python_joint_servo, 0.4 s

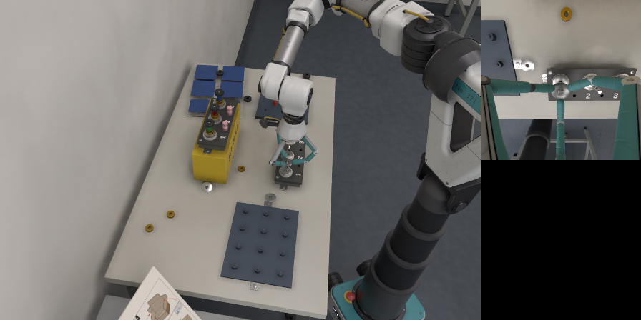R joints 76 85 -104 128 -110 69 18, 281 -321 57, 0 0 -100, -87 -49 0, 27, tips 0 -19 166, 18 10 167, -17 9 167. Torso joints 480. Base. Camera 743 461 1063, -25 -63 -74, -94 35 2
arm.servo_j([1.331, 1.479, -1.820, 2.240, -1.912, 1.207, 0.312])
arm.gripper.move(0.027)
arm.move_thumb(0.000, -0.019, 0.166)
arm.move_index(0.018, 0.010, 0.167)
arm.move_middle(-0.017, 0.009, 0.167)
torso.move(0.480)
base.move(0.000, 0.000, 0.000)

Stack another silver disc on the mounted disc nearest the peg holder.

arm.servo_j([1.341, 1.426, -1.930, 2.189, -1.974, 1.120, 0.347])
arm.gripper.move(0.012)
arm.move_thumb(0.000, -0.013, 0.163)
arm.move_index(0.010, 0.006, 0.164)
arm.move_middle(-0.010, 0.006, 0.164)
